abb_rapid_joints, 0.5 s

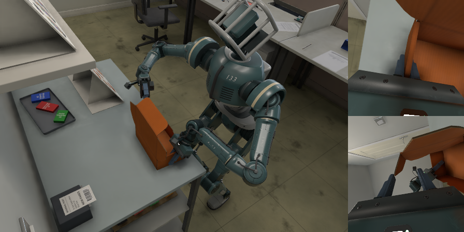R joints 28 68 -35 123 144 -23 20, 437 -130 218, 41 91 -2, -3 -1 -100, 59. L joints 58 37 -76 123 36 -90 74, 448 102 25, 52 -4 -85, -8 -100 0, 9. Torso joints 324. Base. Camera 877 647 983, -44 -57 -70, -82 56 7
T_ROB_R: MoveAbsJ [27.5,68.2,-34.6,123.4,143.6,-23.1,19.7], vmax, fine, tool0;
T_ROB_R: g_MoveTo 58.7;
T_ROB_L: MoveAbsJ [58.2,37.3,-75.6,122.6,35.5,-89.7,73.9], vmax, fine, tool0;
T_ROB_L: g_MoveTo 9.4;
Set_torso [323.7];
Set_base [0.0,0.0,0.0];

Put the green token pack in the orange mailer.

T_ROB_R: MoveAbsJ [13.5,73.7,-15.4,118.1,142.5,-38.1,20.9], vmax, fine, tool0;
T_ROB_R: g_MoveTo 75.7;
T_ROB_L: MoveAbsJ [60.9,30.0,-74.8,107.0,35.8,-84.9,69.5], vmax, fine, tool0;
T_ROB_L: g_MoveTo 8.1;
Set_torso [325.2];
Set_base [0.2,0.0,0.0];
